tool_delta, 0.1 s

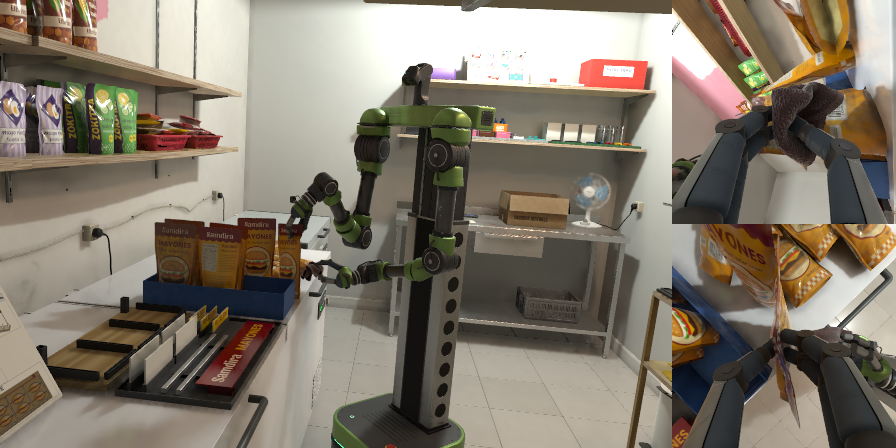R -142 394 2006, -29 91 30, 73 0 69, 0, tips 0 -11 148, 12 4 146, -12 3 146. L -40 537 2081, -95 -32 -1, -27 80 -53, 0, tips 0 11 145, 12 -8 148, -12 -6 147. Base. Camera 1477, 1 17 99, 100 -6 0

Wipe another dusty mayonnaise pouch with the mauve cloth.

R500500500t500524487i500486494m500487493 L500500500500500500499t500479489i500521489m500518491 B500500500
